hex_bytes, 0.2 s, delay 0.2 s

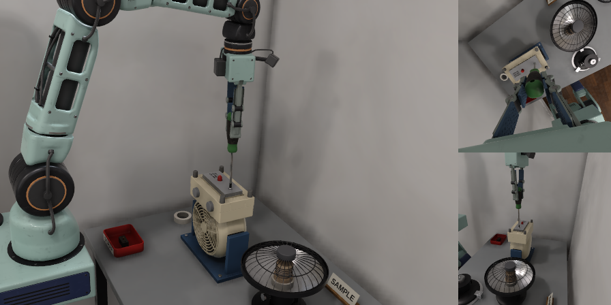R 40 442 1168, 2 100 0, 24 0 -97, 31. Base. Camera 841, 3 40 92, 100 -7 0

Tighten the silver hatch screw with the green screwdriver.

80A7F08017FF7FDD7DD7A800800800
